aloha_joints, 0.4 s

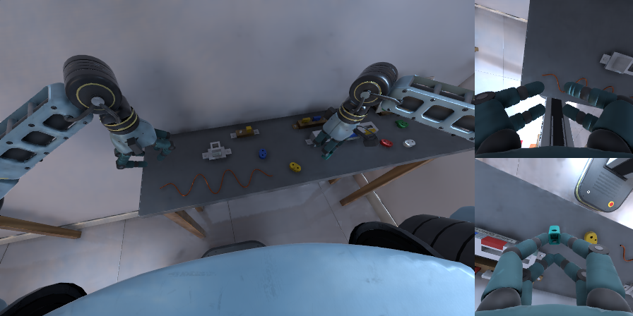R joints 116 85 -119 124 -90 85 105, 378 -340 925, 0 0 -100, -41 91 0, 11, tips 19 -13 130, 19 15 130, -19 5 130, -19 -5 130. L joints 66 49 -57 123 -96 110 -5, 392 169 975, 0 0 -100, 29 -96 0, 23, tips 19 20 109, 19 -20 109, -19 -20 109, -19 20 109. Torso joints 673. Base. Head -10 58. Camera 120 -13 1358, 52 -9 -85, -17 -98 0
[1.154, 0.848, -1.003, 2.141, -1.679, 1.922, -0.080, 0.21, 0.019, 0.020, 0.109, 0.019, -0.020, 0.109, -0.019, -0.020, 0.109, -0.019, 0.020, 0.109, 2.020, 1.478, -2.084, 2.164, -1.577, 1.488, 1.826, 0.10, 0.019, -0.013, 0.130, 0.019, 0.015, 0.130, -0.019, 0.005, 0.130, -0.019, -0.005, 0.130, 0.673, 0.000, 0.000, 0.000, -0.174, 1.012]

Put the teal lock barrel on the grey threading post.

[1.154, 0.848, -1.003, 2.141, -1.679, 1.922, -0.080, 0.21, 0.019, 0.020, 0.109, 0.019, -0.020, 0.109, -0.019, -0.020, 0.109, -0.019, 0.020, 0.109, 1.975, 1.121, -1.986, 2.132, -1.454, 1.438, 1.788, 0.00, 0.019, -0.002, 0.126, 0.019, -0.004, 0.122, -0.019, -0.012, 0.121, -0.019, 0.012, 0.121, 0.673, 0.000, 0.000, 0.000, -0.171, 1.011]
